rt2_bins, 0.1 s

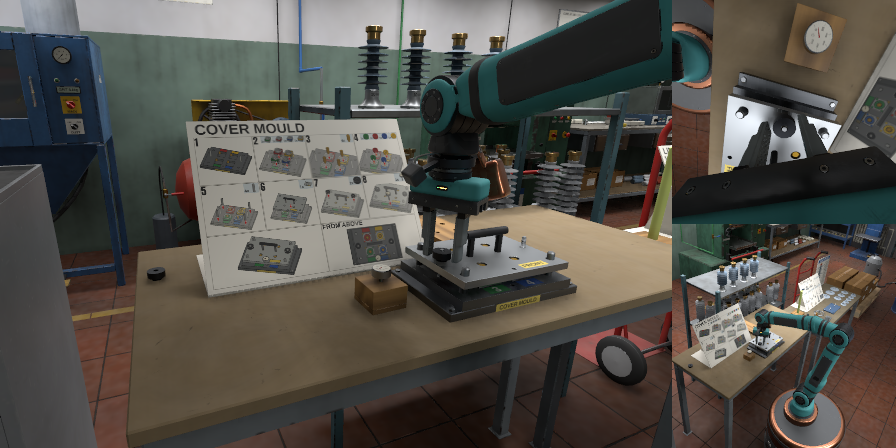R 466 -92 76, 0 0 -100, 97 24 0, 39. Base. Camera 81 434 315, 75 -60 -30, -62 -78 1

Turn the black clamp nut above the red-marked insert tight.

0 129 128 128 128 128 170 166 128 128 128
